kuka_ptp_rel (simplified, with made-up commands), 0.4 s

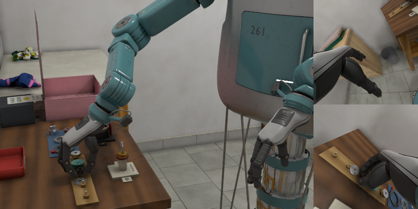R joints 50 42 -77 91 18 -67 87, 517 -265 830, 0 0 -100, 92 -40 0, 22, tips 15 28 124, 24 63 125, 6 66 126. L joints -4 25 -47 141 -19 -92 49, 280 119 899, 0 0 -100, -100 0 0, 96, tips 15 12 123, 21 -106 124, 4 -106 125. Torso joints 382. Camera 952 517 1306, -62 -71 -33, -75 66 0

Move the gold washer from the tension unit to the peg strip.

R: PTP_REL {A1 0.18, A2 0.25, A3 0.13, A4 0.57, A5 0.24, A6 -0.41, A7 -0.13}
R: GRIP(26.0)
R: SET_thumb({thumb_x 0.0, thumb_y 1.6, thumb_z 1.0})
